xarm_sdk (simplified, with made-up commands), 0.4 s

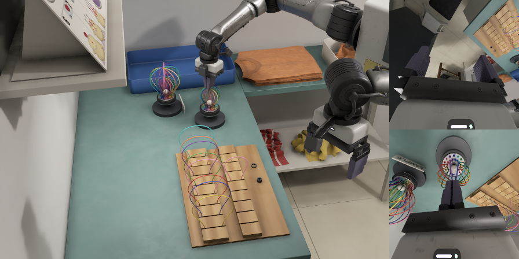R 313 -600 994, 0 0 -100, -28 96 0, 1. L 620 213 1328, 0 0 -100, 0 -100 0, 94. Base. Camera 1278 666 1976, -46 -65 -60, -80 59 -3
right.set_servo_cartesian([312.9, -600.4, 994.0, -180.0, 0.1, -163.7])
right.set_gripper_position(12)
left.set_servo_cartesian([619.8, 212.6, 1327.7, -180.0, 0.0, 0.0])
left.set_gripper_position(850)
base.move(0.0, 0.0, 0.0)

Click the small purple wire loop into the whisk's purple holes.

right.set_servo_cartesian([313.1, -600.5, 993.8, -179.9, 0.0, -163.7])
right.set_gripper_position(120)
left.set_servo_cartesian([619.8, 212.5, 1327.5, -180.0, 0.0, 0.0])
